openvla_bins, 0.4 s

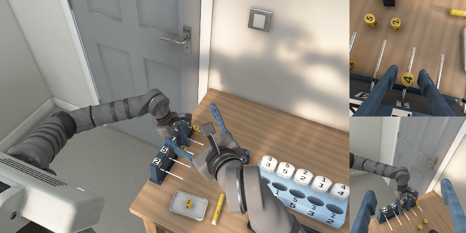R 45 26 757, -33 -43 84, 79 -62 -1, 124. L 36 131 1216, 42 73 54, -40 69 -61, 40. Camera 1822, -3 -67 -74

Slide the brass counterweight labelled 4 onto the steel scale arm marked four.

128 128 128 128 128 128 255 128 128 128 128 127 127 6
